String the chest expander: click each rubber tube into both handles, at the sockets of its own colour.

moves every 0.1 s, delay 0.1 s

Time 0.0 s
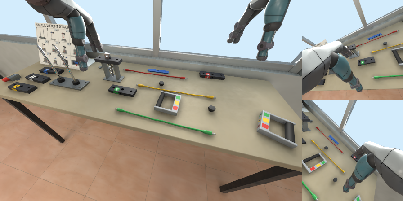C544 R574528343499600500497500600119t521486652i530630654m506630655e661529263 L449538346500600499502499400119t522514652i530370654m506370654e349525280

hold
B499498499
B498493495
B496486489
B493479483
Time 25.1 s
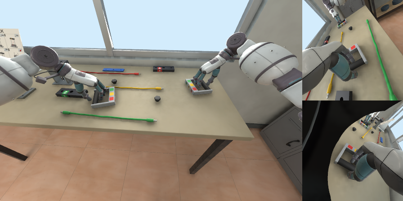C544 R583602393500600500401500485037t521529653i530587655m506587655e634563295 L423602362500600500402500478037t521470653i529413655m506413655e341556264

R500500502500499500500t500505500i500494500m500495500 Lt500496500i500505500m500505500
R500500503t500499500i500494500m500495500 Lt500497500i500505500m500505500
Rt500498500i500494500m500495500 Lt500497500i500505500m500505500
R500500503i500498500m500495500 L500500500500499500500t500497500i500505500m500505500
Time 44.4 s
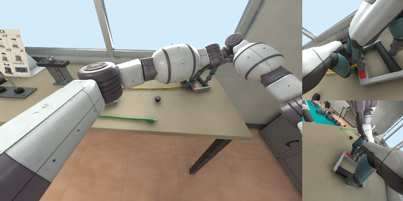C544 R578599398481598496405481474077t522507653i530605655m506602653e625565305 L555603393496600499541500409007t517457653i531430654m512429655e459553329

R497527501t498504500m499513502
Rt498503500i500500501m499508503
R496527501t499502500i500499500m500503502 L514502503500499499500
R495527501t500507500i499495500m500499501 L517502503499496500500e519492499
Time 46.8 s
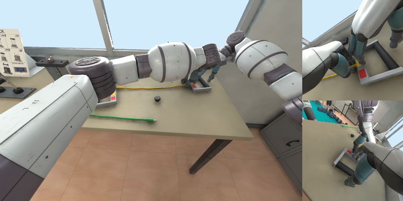C544 R581599398486599497405486473091t522503653i529617654m506612654e626562304 L555603393498600500528500404007t515456652i531429654m513427656e454549329

R501494502t500509500i500489500m500491500 L502501500t508488496i499504497m494504496
R502489502t500511500i500488500m500488500 Lt508507500i500491500m496493498
R501485501t500511500i500489500m500489500 L500499500t509510501i501490501m498491499e500495501
R498484500500501499500t499510500i500489500m500489500 L500493500t507511501i501490501m499491499
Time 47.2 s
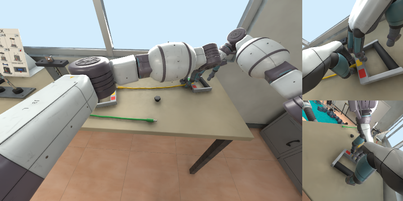C544 R582596399488599497404487473071t522512653i530605654m506602655e625561304 L556603392498600499527500404013t519458652i529425653m506424654e454549329

R495485499t499510500i500489500m500489500 L499486500t502507501i501495501m499495500
R492484500500501500500t500509500i500489500m500488500 L497476500t500502500i500499500m500499500
R490485500500502500500t500509500i500489500m500495500 L493468499t499499500i500501500
R488486499500503500500t500508500i500495500m500495500 L481466494500503500500m500501500e477482502
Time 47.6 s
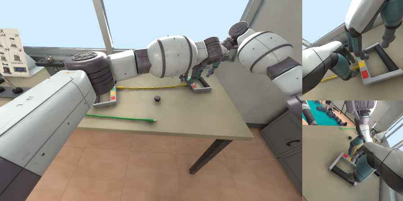C544 R579589398488599497404488475046t521524653i530592654m506588655e625558304 L555595392498600499527500404029t522467653i530418654m506417654e453545329

R487489499500504500500t500503500i500495500 L467472489500507500500m500501500e458484501
R484494499500505500500t500503500 L454483487501511500500e439493497
R482498498499507500500t501510498i500492499m500496499 L448494485500513499500e431500493
R482500498499508500500t500501500i500499500m500499500 L445501484500515499500e427505488
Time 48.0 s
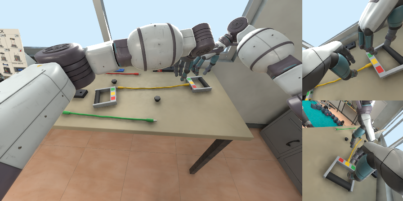C544 R573585398489599498402488481036t521529653i529585654m506585655e626558304 L540586388498600502515502401027t522466653i530418654m506418654e437540330

R481500499500509500500 L446501484500516499500e429505484
R473500498500512500500t499496501 L446500484500516499500e430504479
R464501496499516500500m500501500 L446500484500515499500e432504475
R459502495499518500500 L445500484500515499500e434504471
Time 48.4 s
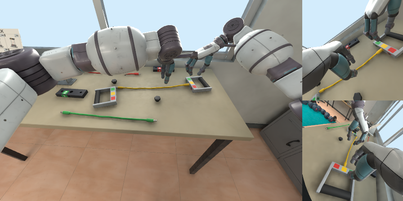C544 R563585397489599498401489497033t521531653i530585654m506584655e628560302 L518586382500600503493503400026t522465653i530418654m506419654e408541324

R458502495500518500500 L445502484500515499500e436504467
R458502496500518500500 L446501484500516499500e438503463
R458502496500518500500 L446501484500516499500e441502460
R458502496500518500500e501500500 L446500484500515499500e444501457
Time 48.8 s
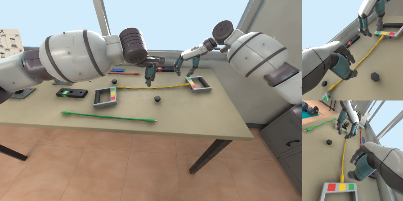C544 R546586396491600500403491523034t521530653i530585654m506585654e630562299 L496585376501600504471504404026t522465653i530418654m506419654e381542311

R458502496500519500500 L446500484500515499500e447501454
R459501496500519500500 L446500485500516499500e451499452
R458502495499518500500 L445501485500516499500e455499450
R458501496499518500500 L446501485501515499500e459498449
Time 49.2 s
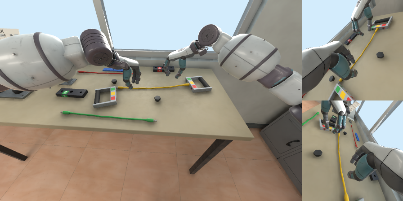C544 R529586394492600501413492548034t521530653i530585654m506585654e629562300 L474585369503600505451506413026t522465653i530418654m506419654e359542293

R458501496500518499500 L446500485501515499500
R458502496500518499500 L445501485500515499500
R457502496500518499500 L445500485500515499500
R458502496499519499500 L445501485500515499500
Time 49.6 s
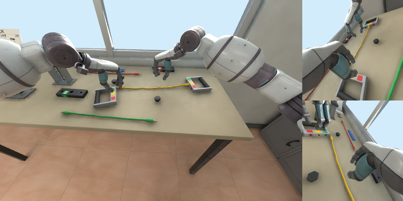C544 R512587393494600502428494569034t521530653i530585654m506585654e623561306 L452585363506600505433508426026t522465653i530418654m506419654e343542272

R458502496499519499500 L446500486500515499500
R458501496500518499500 L446501485500516499500e484495462
R458502496500518499500e465499520 L446501485500516499500
R458502496500518499500e462498520 L445501485500515499500
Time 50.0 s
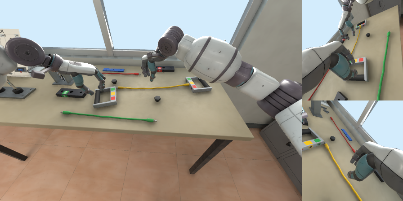C544 R497588392495600502446496584034t521530653i530585654m506585654e611562313 L432585358508600505420509441026t522465653i530418654m506419654e334541254

R458502496500518499500e458498520 L446500486500515499500
R458502496499518499500e454499519 L449501486500514500500
R458502496499518499500e451498518 L453501487500513500500
R459502496499518498500e450497516 L459500489500512500500
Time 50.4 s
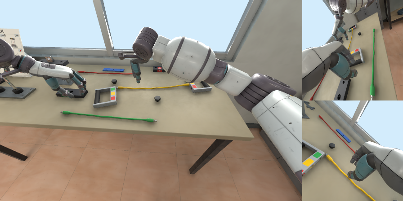C544 R477588390497600501474498596034t521530653i530585654m506585654e594562322 L408585351511599505409512461026t522465653i530418654m506419654e330539241

R461502496500518498500e449498514 L464501491500510500500
R465501497500516498500e453497511 L472501493499508500500
R469501497500514499500e458497508 L478501494499506500500
R474501498499511499500 L488500497500504500500
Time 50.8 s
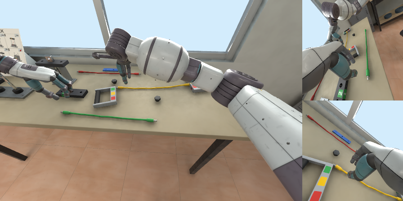C544 R463589389499600501495499600034t521530653i530585654m506585654e574561328 L396585347512599504405513473026t522465653i530418654m506419654e329539236

R480502498500509499500
R489501499
hold
R501500500500500500500
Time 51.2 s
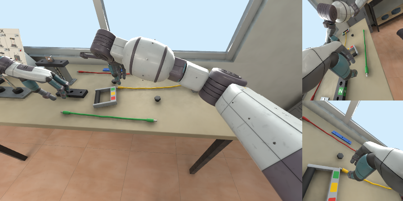C544 R455589388500600501508499600034t521530653i530585654m506585654e562560329 L393585347513599504404513476026t522465653i530418654m506419654e329539235

hold
R500500500
hold
L500500499
L500499497
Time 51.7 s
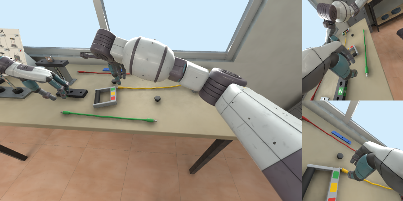C544 R455589388500600501508499600034t521530653i530585654m506585654e562560329 L393585347512599504404513476026t522465653i530418654m506419654e329539236

hold
hold
hold
R496511500500498500500t500502500m500499500 Lt500502500i500498500m500498500
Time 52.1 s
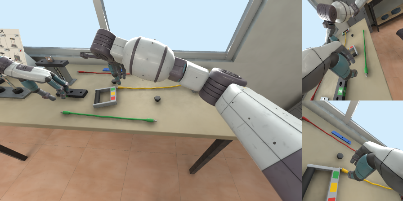C544 R455589388500600501508499600034t521530653i530585654m506585654e562560329 L392584346512599504404513476026t522465653i530418654m506419654e329538235

R493521500500497500500m499500500 Lt500506500i500494500m500494500
R493527499500496500500t501512498i500494499m500496499 L500500500t500509500i500491500m500491500
R495525500500497500500t500502500i500499500m500499500e501510497 Lt500511500i500489500m500489500
R497523500500498500500t500503500i500499500e502508498 Lt500511500i500489500m500489500
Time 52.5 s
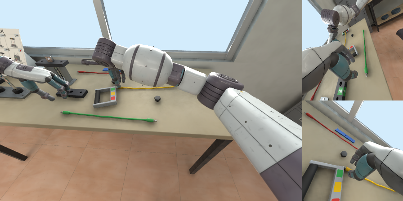C544 R452597388500600500504500600026t522536653i529582654m506583654e561564328 L392585346512599504404513476040t522472653i530412654m506412654e329538235

R499518500t501514496i500491498m500495499 Lt500512500i500489500m500489500
R500511500t500498500i500499500m500499500 Lt500512500i500489500m500489500
R500504500 Lt500512500i500489500m500489500
Rt499489503i500505502 Lt500510500i500490500m500490500
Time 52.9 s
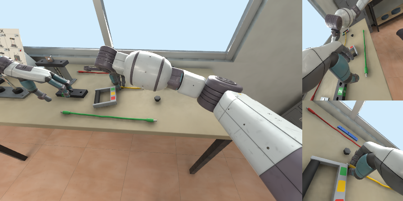C544 R452603388500600500503500600016t522543651i529578653m506580654e561566328 L392584346512599504404513476067t521486653i530398654m506398654e329538235

Rt499489502i500504501
Rt499489502
Ri501503501
Rt500491502
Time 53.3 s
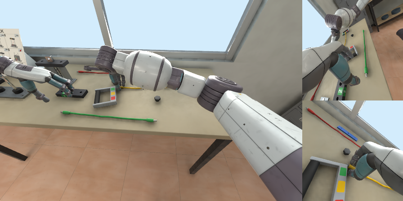C544 R452603388500600500503500600025t521537653i530582655m506582654e561566328 L392584346512599504404513476083t521494653i530390654m506390654e329538235

Rt500491502
Rt500496501i500498500m500499500
Rt500503500i500494499m500496500
Rt500505500i499492499
Rm500496500
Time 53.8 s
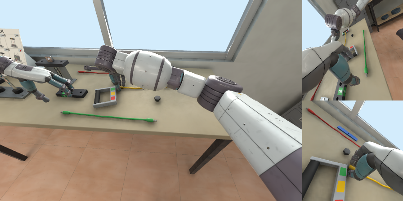C544 R452603388500600500503500600026t521534653i530581655m506581654e561566328 L392584346512599504404513476083t521494653i530390654m506390654e329538235

Rt500505500i500495500m500496500
Rt500506500i500496500m500496500
Ri500495500m500495500
Rt501507499i500499500m500495500
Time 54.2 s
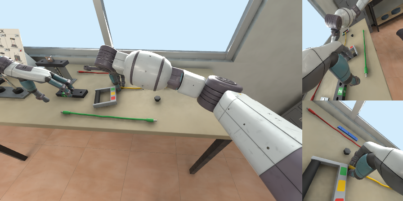C544 R452602388500600500503500600017t521537654i530574655m506575654e561566328 L392584346512599504404513476083t521494653i530390654m506390654e329538235

Rt501509499i500501500m500495500
Rm500495500
Rt501506498i500497499m500499499
Rt502516495i500489497m500496498
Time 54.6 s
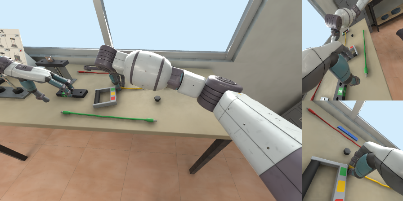C544 R452602388500600500503500600012t521540654i530574655m506571655e561566328 L392584346512599504404513476083t521494653i530390654m506390654e329538235

Rt503526490i499483494m501493496
Rt503531488i499482493m501491496
R501504501 L501501501
R504499501m500490495 L508502505
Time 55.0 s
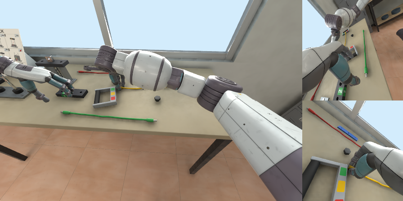C544 R452603388500600500503500600008t521542653i529571654m506570654e561566328 L392584346512599504404513476083t521494653i530390654m506390654e329538235

R508493502500499500500 L516503509
R509481502500497500500 L522504513
R508470500500495500500 L525504514
R502464495500493500500e508481503 L527504515
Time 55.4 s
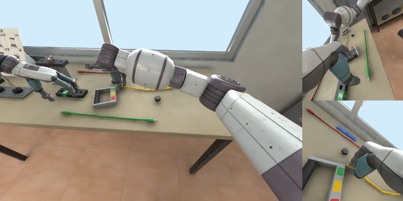C544 R454601388500600500502500600008t521542653i529571654m505570654e564565328 L397585348512599503404513476083t521494653i530390654m506390654e330540239

R498467491500491500500e507481503 L528505515500499500500
R503485483500491500500 L527505515
R513510475500491500500 L526505514
R518524474499492500500 L524504514
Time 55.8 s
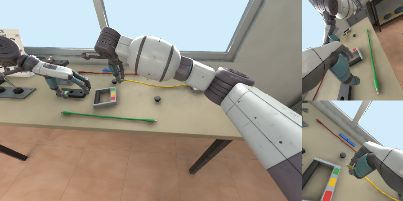C544 R454588386500600501491499600008t521542653i529571654m505570654e568560329 L408588354512599503404513476083t521494653i530390654m506390654e333542249

R516526478499493500500 L523504512
R509525484499495500500e518513493 L519503510
R503524490500497500500 L516503509
R500520495 L514503508e505499512
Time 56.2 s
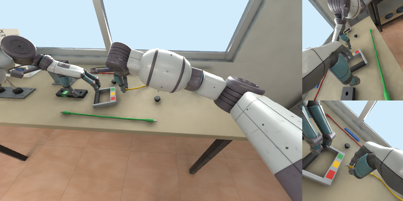C544 R461598375500600501479499598008t521542653i529571654m505570654e578567325 L419589360512599503404512475083t521494653i530390654m506390654e335544256

R499517497 L513503507
R499509499499500500500 L508501505
hold
hold
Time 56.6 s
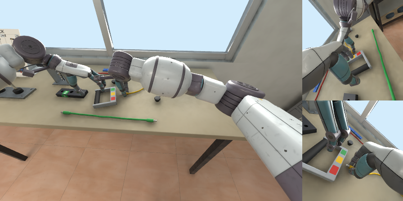C544 R460603374500600501478499598008t520543653i529571654m505571654e579570324 L424590363512599503404513476083t521494653i530390654m506390654e337545261

L499501500
R499505499 L501501500
R497501499 L506506502
R495497497 L511511503
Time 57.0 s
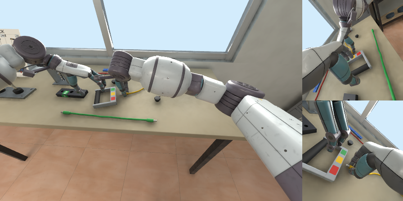C544 R461603374500600500478500598008t520543653i529571654m505571654e579570324 L424590363512599503404513475083t521494653i530390654m506390654e337545261

R494496497500499500500 L514515504
R495496497 L515514503
R497498498500499500500 L511516502
R497499498500499500500 L504519501
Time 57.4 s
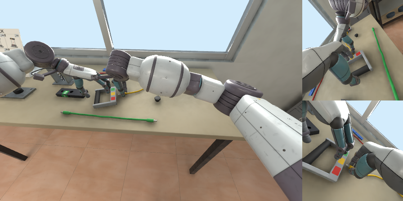C544 R459602372500600500478500597008t520542653i529571654m505571654e577569325 L429595364512599503404513475083t521494653i530390654m506390654e339547263

R498500499 L500521500
L499521499
L499522499
Lm500501502
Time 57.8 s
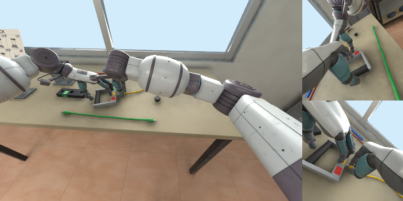C544 R458602372500600500477500597008t520542653i529571654m505571654e576569325 L431600365514599505404515476084t521494653i530389654m506389653e339550264

Li500503501
Lm500502503
Lm500502503
Li500503501m500502503
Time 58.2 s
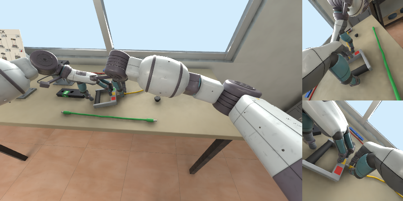C544 R458602372500600500477500597008t520542653i529571654m505570654e576569326 L431600365518598506405519476085t521494653i530389654m506389653e339550263

R499502503
R499503504
Li500503500m500501503
R500502503
hold
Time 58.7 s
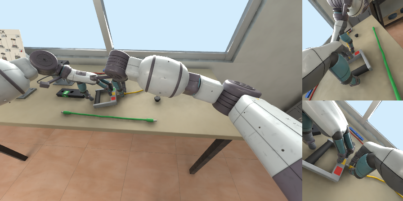C544 R458602373500600500477500597008t520542653i529571654m505570654e576569326 L431600365518598506405519476084t521494653i530389655m506390654e339550263

Li499503500
hold
Rt503528490i500482493m501489495 L500520500m500501504
R499503503 L500522500e504498509
R497503503 L500524500
R495503502
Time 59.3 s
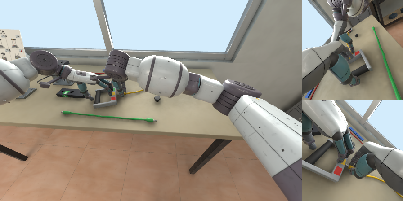C544 R458602373500600500477500597008t520542653i529571654m505570654e576569326 L431600365518598507405519476084t521494653i530390655m506390654e339550263

R494502501
R493502501500501500500 Li500503500
R493502500500502500500 Lm500500504
R493503500500503500500
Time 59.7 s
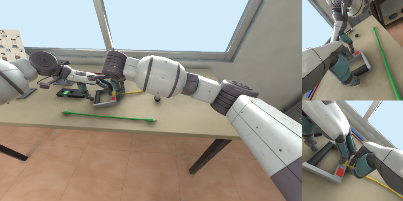C544 R455602372500600501478499598008t520542653i529571654m505570654e574570326 L431600365519598508405520476084t521494653i529390655m506390654e338550262

R493503500500503500500 L501524501
R492503499499502500500e493498502
R492503499499501500500e493497502 L501524501i500501500
Lm499498504
